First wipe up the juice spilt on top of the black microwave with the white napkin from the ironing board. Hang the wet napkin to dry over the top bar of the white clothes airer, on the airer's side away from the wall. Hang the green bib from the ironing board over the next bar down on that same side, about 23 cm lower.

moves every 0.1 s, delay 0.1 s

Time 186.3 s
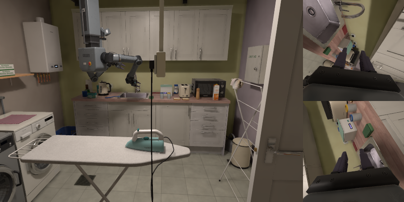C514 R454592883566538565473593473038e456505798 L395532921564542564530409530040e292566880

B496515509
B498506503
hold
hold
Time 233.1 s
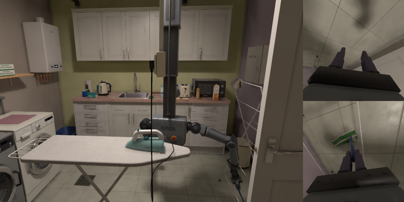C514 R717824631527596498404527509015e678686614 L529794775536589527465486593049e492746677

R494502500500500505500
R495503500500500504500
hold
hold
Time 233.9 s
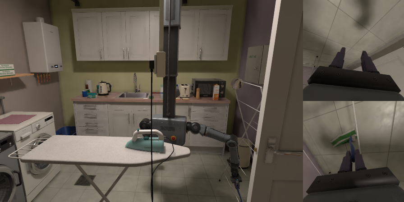C514 R715820631524597498403524509015e680680616 L528794775536589527465486593049e492746677

R499467502500499497500
R497464502
R493462502500500498500
R491460503499500497500
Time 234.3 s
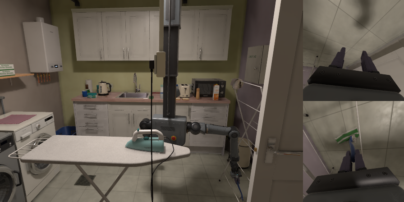C514 R714804632528596498404528508015e685662627 L529794775536589527465486593049e492746677

R489459505499500496500
R487460506500500496500
R481469507500500495500
R474480509500500494500
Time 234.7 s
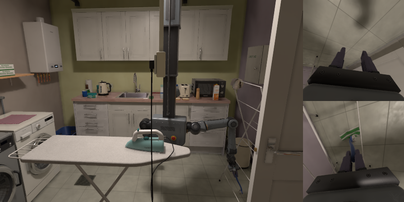C514 R707787635534594497406534508015e684645639 L529794775536589527465486593049e492746677

R465494510499500493500
R459504512499500493500
R456509512499500493500
R456510512500500492500
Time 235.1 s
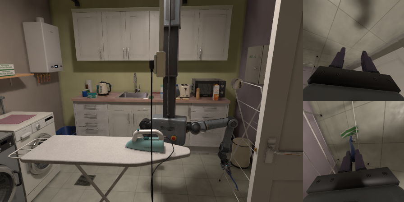C514 R690787640544590496411544508015e685649635 L528794775536589527465486593049e492746677

R458512511500500492500
R462513510500500492500
R470516507500500492500
R478519504500500493500
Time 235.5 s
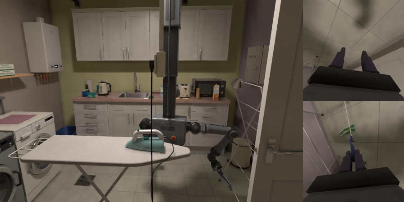C514 R674793644555583495417555507015e683671620 L528794775536589527465486593049e492746677

R482520501499500494500
R487517500499500495500
R490514500500500496500
R493512500500500496500
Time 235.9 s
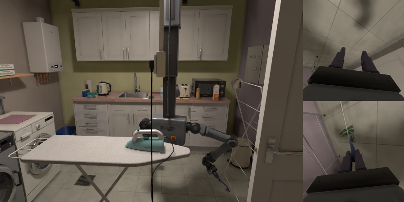C514 R667801644561579494422562507015e679686616 L528794775536589527465486593049e492746677

R494512500500500496500
R493512500500500496500
R492513499500500496500
R486522497499500495500
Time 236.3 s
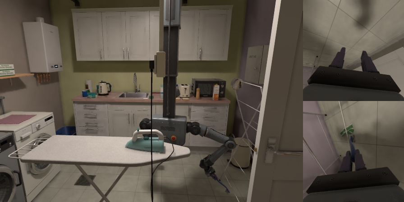C514 R664806645566575494426566507015e678694625 L528794775536589527465486593049e492746677

R481532498499500492500e480548530
R480537498499499489500e472554529
R483538497499499489500
R494539494499500489500
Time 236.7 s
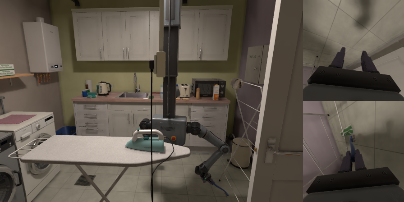C514 R657822644577564494436577505015e667716636 L528793775536589527465486593049e492747677

R507539488499501489500
R516536485499500489500
R521534486499500489500
R524527489500500492500
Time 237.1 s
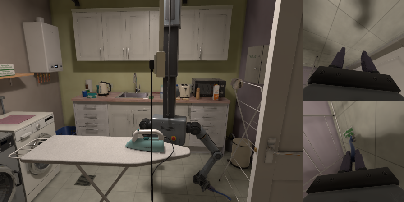C514 R662839638587549492451587504015e651731635 L529794775536589527465486593049e492747677

R525518491500500494500
R529511493500500496500
R531506494500500498500
R532504494500500498500
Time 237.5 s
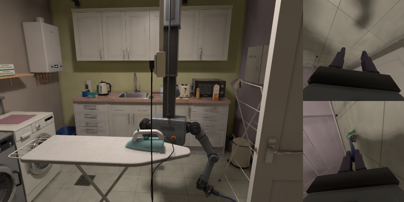C514 R674845635589544492456590504015e647734632 L528794775536589527465486593049e492747677

R531504494499500498500
R527505495
R523506496500500500500
R519507497501500502500
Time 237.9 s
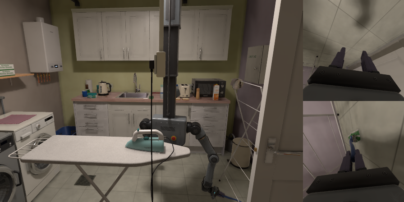C514 R686847632590543492458590504015e645734631 L528794775536589527465486593049e492747677

R515507497500500504500
R511506498500500504500
R507504499500500504500
R501504500
